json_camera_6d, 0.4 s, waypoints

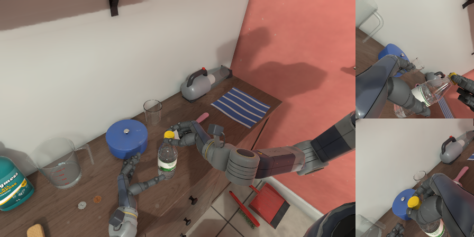R -27 51 635, -92 14 37, 18 -69 71, 11, tips 15 29 124, 15 66 125, 6 45 63, -10 43 56, -22 42 51. L -90 148 647, 66 -50 56, 75 50 -43, 93, tips 15 8 124, 21 -99 126, 4 -102 125, -12 -103 122, -28 -101 104. Camera 696, 7 -71 -70
{"right": {"position": [-0.027, 0.051, 0.635], "rotation": [-0.354, -0.714, -0.604, 0.178, -0.685, 0.706], "gripper": 0.011, "thumb": [0.015, 0.029, 0.124], "index": [0.015, 0.066, 0.125], "middle": [0.006, 0.045, 0.063], "ring": [-0.010, 0.043, 0.056], "little": [-0.022, 0.042, 0.051]}, "left": {"position": [-0.090, 0.148, 0.647], "rotation": [0.069, -0.708, -0.703, 0.748, 0.503, -0.433], "gripper": 0.093, "thumb": [0.015, 0.008, 0.124], "index": [0.021, -0.099, 0.126], "middle": [0.004, -0.102, 0.125], "ring": [-0.012, -0.103, 0.122], "little": [-0.028, -0.101, 0.104]}}

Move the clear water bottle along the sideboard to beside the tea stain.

{"right": {"position": [-0.027, 0.051, 0.636], "rotation": [-0.354, -0.714, -0.603, 0.178, -0.685, 0.706], "gripper": 0.000, "thumb": [0.016, 0.033, 0.123], "index": [0.016, 0.062, 0.124], "middle": [0.006, 0.045, 0.063], "ring": [-0.010, 0.043, 0.056], "little": [-0.022, 0.041, 0.051]}, "left": {"position": [-0.086, 0.147, 0.651], "rotation": [0.070, -0.708, -0.702, 0.748, 0.503, -0.433], "gripper": 0.087, "thumb": [0.015, 0.005, 0.124], "index": [0.021, -0.100, 0.125], "middle": [0.004, -0.099, 0.125], "ring": [-0.012, -0.099, 0.122], "little": [-0.028, -0.099, 0.105]}}
